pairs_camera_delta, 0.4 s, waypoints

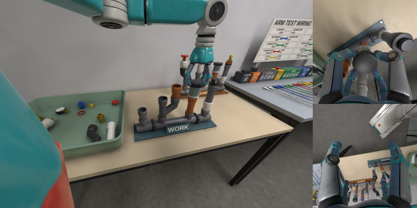R 352 -136 83, 0 84 55, -73 -37 57, 126, tips 0 -73 123, 72 0 123, 0 72 123, -72 0 123. L 164 -93 429, 0 84 55, 89 -25 38, 56, tips 0 35 123, 34 0 123, 0 -34 123, -35 0 123. Base. Head 43 33. Camera 396, 0 -84 -55

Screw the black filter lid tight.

R: position x=+0 y=+0 z=+0 thumb thumb_x=+0 thumb_y=+0 thumb_z=+0 index index_x=+0 index_y=+0 index_z=+0 middle middle_x=+0 middle_y=+0 middle_z=+0 ring ring_x=+0 ring_y=+0 ring_z=+0 | L: position x=+0 y=-1 z=-1 rotation rx=+0.0 ry=-0.1 rz=+0.0 grip=+16 thumb thumb_x=+0 thumb_y=+8 thumb_z=+0 index index_x=+8 index_y=+0 index_z=+0 middle middle_x=+0 middle_y=-8 middle_z=+0 ring ring_x=-8 ring_y=+0 ring_z=+0 | base forward=+0 left=+0 turn_left=+0.0
